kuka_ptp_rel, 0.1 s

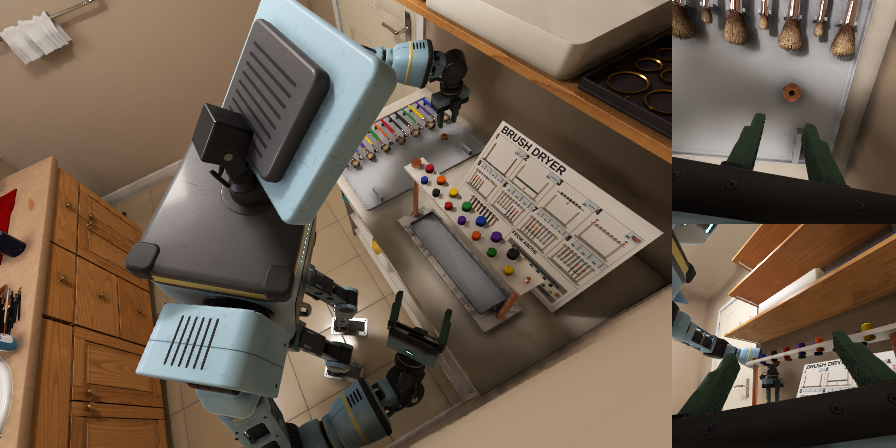R joints 19 29 -35 104 -9 57 -142, 356 -74 196, 18 71 68, 93 -35 13, 99. L joints 97 76 -92 72 91 -78 -67, 439 622 102, -1 1 -100, 89 45 0, 40. Torso joints 474. Base. Camera 339 -307 906, -24 51 -82, 97 14 -20

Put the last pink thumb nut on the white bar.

L: PTP_REL {A1 -1.31, A2 -0.72, A3 -0.05, A4 -1.90, A5 0.86, A6 1.32, A7 0.20}
